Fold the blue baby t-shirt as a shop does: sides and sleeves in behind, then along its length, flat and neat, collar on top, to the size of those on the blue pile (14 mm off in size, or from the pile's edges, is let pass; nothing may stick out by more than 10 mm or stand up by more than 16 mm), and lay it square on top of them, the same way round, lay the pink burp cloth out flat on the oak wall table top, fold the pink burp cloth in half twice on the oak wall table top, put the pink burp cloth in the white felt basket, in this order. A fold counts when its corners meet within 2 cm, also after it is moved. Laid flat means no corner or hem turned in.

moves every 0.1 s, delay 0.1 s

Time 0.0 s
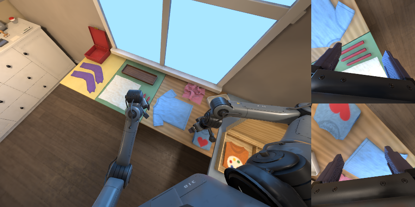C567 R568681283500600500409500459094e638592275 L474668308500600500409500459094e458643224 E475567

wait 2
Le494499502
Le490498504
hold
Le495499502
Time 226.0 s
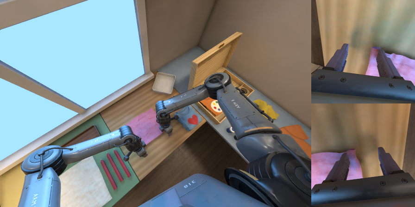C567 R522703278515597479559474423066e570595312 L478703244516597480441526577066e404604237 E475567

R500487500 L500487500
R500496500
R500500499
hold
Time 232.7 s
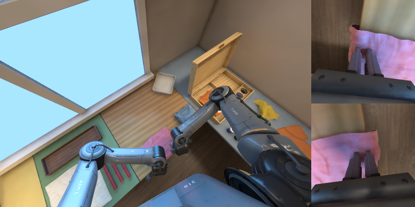C567 R535711248500600500561500421014e581612302 L505711225500600500439500579014e435623241 E475567

hold
hold
L500501499
hold
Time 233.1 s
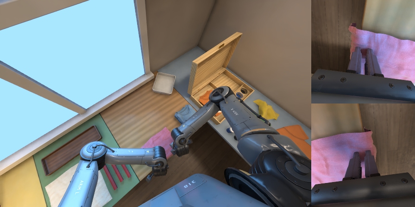C567 R536711248500600500561500421014e581612302 L505711225500600500439500579014e435623241 E475567

hold
hold
hold
hold
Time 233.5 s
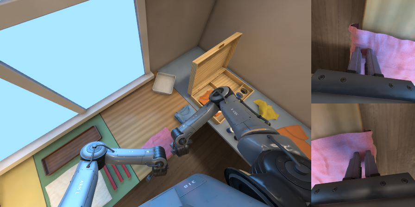C567 R536711248500600500561500421014e581612302 L505711225500600500439500579014e435623241 E475567

hold
hold
hold
hold
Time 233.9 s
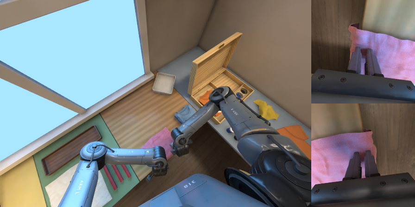C567 R536711248500600500561500421014e581612302 L505711225500600500439500579014e435623241 E475567

hold
hold
hold
hold
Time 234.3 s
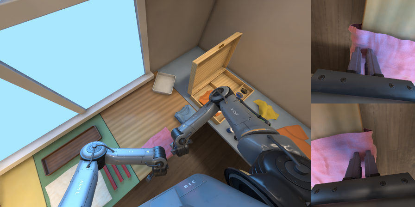C567 R536711248500600500561500421014e581612302 L505711225500600500439500579014e435623241 E475567

hold
hold
hold
hold
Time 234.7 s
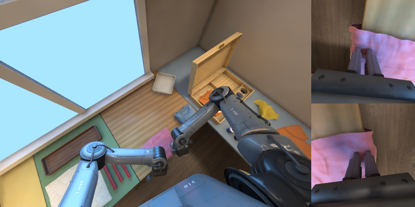C567 R536711248500600500561500421014e581612302 L505711225500600500439500579014e435623241 E475567

L500500499
L499495500e501492508
L497490502e502484515
L494488506e498484513
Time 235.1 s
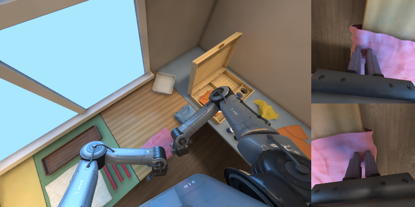C567 R536711248500600500561500421014e581612302 L505710225500600500439500579014e436622242 E475567

L490490509e494482512
L485492513e489478512
L481493517e482480508
L478495520e477484502
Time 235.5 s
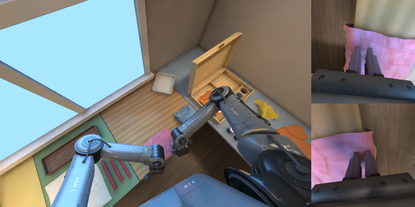C567 R536711248500600500561500421014e581612302 L500705230500600500439500579014e431611249 E475567

L476498521e476486498
L477500521e475491493
L477502521e476495490
L478504520
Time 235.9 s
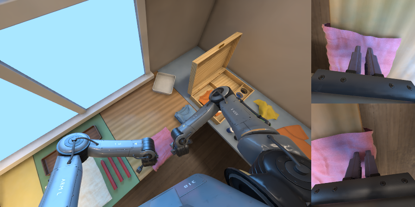C567 R536711248500600500561500421014e581612302 L491704238500600500439500579014e422608247 E475567

L480506519
L485508514
L490509510
L494512506
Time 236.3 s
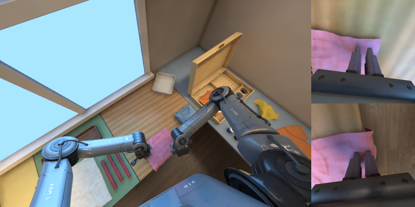C567 R536711248500600500561500421014e581612302 L482707246500600500439500579014e415606244 E475567

L496513504
L498508501
hold
hold
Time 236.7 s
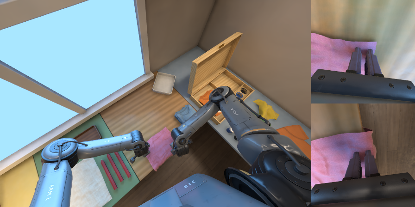C567 R536711248500600500561500421014e581612302 L480711248500600500439500579014e414607243 E475567

hold
R499495502
R497489504
R495488508
R492491512
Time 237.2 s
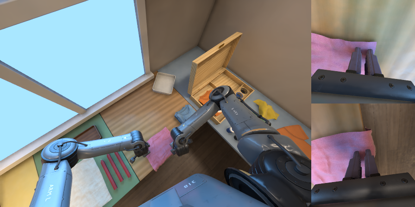C567 R535708249500600500561500421014e581610304 L480711248500600500439500579014e414607243 E475567

R489493517
R486493523
R483495526
R483497527e493488507
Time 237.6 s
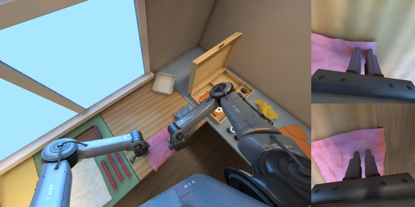C567 R530705256500600500561500421014e580607306 L480711248500600500439500579014e414607243 E475567

R482500527
R482502527
R483504525
R484505524
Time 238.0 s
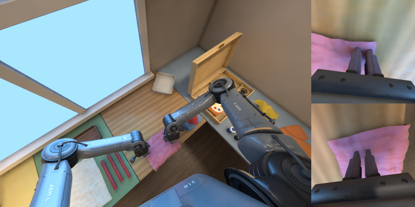C567 R523705268500600499561499421014e577603308 L480711248500600500439500579014e414607243 E475567

R488507519
R492508514
R495511508
R497513505
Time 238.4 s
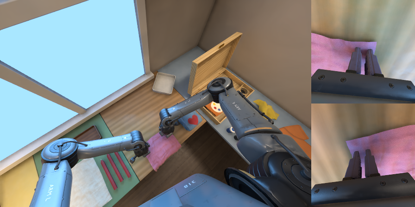C567 R517708277500600499561499421014e574603308 L480711248500600500439500579014e414607243 E475567

R498508502
R499502501
hold
hold
